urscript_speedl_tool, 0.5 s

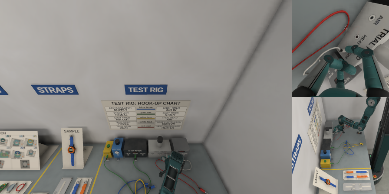R 169 808 358, -2 77 64, -3 -64 77, 40, tips 0 30 107, 21 12 152, -27 16 153. Base. Head 0 33. Camera 1668, 0 55 84, 100 0 0

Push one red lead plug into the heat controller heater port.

speedl(in_tool([0.004, -0.016, -0.053, -0.18, -0.03, 0.03]), a=5)
rq_move(194)
set_thumb([0.000, 0.000, 0.000])
set_index([0.000, 0.000, 0.002])
set_middle([0.009, -0.005, -0.001])
set_base([0.000, 0.000, 0.000])
set_head([0.00, 0.00])
